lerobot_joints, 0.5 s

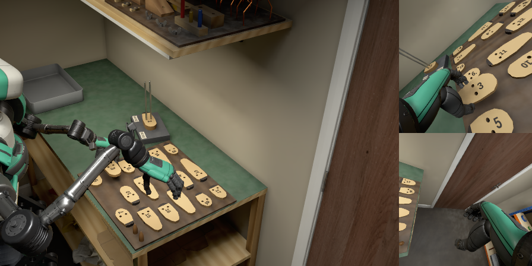R joints 92 70 -60 101 -110 89 -141, 524 -361 348, 1 0 -100, 98 -21 1, 61, tips 15 9 124, 21 85 126, 4 85 125, -12 86 122, -28 88 109. L joints 13 40 -32 135 6 -97 63, 404 183 66, 3 0 -100, -94 -34 -3, 47, tips 15 -15 124, 24 -78 126, 6 -75 125, -10 -41 57, -22 -41 52. Torso joints 297. Base. Camera 329 -1376 1248, 24 80 -56, 96 -27 3
{"right_j1.pos": 91.8, "right_j2.pos": 69.6, "right_j3.pos": -59.7, "right_j4.pos": 101.3, "right_j5.pos": -110.3, "right_j6.pos": 89.2, "right_j7.pos": -141.1, "right_grip.pos": 64, "right_thumb_x.pos": 15.1, "right_thumb_y.pos": 8.5, "right_thumb_z.pos": 124.4, "right_index_x.pos": 20.9, "right_index_y.pos": 84.7, "right_index_z.pos": 125.8, "right_middle_x.pos": 4.1, "right_middle_y.pos": 85.1, "right_middle_z.pos": 125.4, "right_ring_x.pos": -12.4, "right_ring_y.pos": 86.3, "right_ring_z.pos": 121.7, "right_little_x.pos": -27.5, "right_little_y.pos": 87.9, "right_little_z.pos": 109.1, "left_j1.pos": 13.2, "left_j2.pos": 40.4, "left_j3.pos": -31.9, "left_j4.pos": 134.5, "left_j5.pos": 5.8, "left_j6.pos": -97.2, "left_j7.pos": 63.2, "left_grip.pos": 49, "left_thumb_x.pos": 15.0, "left_thumb_y.pos": -14.8, "left_thumb_z.pos": 124.3, "left_index_x.pos": 24.2, "left_index_y.pos": -78.1, "left_index_z.pos": 125.6, "left_middle_x.pos": 5.8, "left_middle_y.pos": -75.1, "left_middle_z.pos": 125.3, "left_ring_x.pos": -9.7, "left_ring_y.pos": -40.8, "left_ring_z.pos": 57.4, "left_little_x.pos": -21.5, "left_little_y.pos": -40.7, "left_little_z.pos": 52.2, "t1.pos": 297.0, "forward.pos": 0.0, "left.pos": 0.0, "turn_left.pos": 0.0}

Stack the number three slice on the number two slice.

{"right_j1.pos": 91.8, "right_j2.pos": 69.6, "right_j3.pos": -59.7, "right_j4.pos": 101.3, "right_j5.pos": -110.3, "right_j6.pos": 89.2, "right_j7.pos": -141.1, "right_grip.pos": 65, "right_thumb_x.pos": 14.7, "right_thumb_y.pos": 7.8, "right_thumb_z.pos": 124.2, "right_index_x.pos": 20.9, "right_index_y.pos": 84.9, "right_index_z.pos": 125.8, "right_middle_x.pos": 4.1, "right_middle_y.pos": 85.3, "right_middle_z.pos": 125.4, "right_ring_x.pos": -12.4, "right_ring_y.pos": 86.1, "right_ring_z.pos": 121.7, "right_little_x.pos": -27.6, "right_little_y.pos": 88.2, "right_little_z.pos": 109.4, "left_j1.pos": 14.3, "left_j2.pos": 47.3, "left_j3.pos": -17.3, "left_j4.pos": 133.9, "left_j5.pos": 21.5, "left_j6.pos": -94.7, "left_j7.pos": 54.2, "left_grip.pos": 33, "left_thumb_x.pos": 16.1, "left_thumb_y.pos": -33.8, "left_thumb_z.pos": 121.4, "left_index_x.pos": 23.4, "left_index_y.pos": -69.0, "left_index_z.pos": 124.4, "left_middle_x.pos": 6.4, "left_middle_y.pos": -67.2, "left_middle_z.pos": 123.1, "left_ring_x.pos": -10.7, "left_ring_y.pos": -42.4, "left_ring_z.pos": 55.9, "left_little_x.pos": -21.2, "left_little_y.pos": -40.7, "left_little_z.pos": 52.2, "t1.pos": 297.0, "forward.pos": -0.1, "left.pos": 0.0, "turn_left.pos": 0.0}
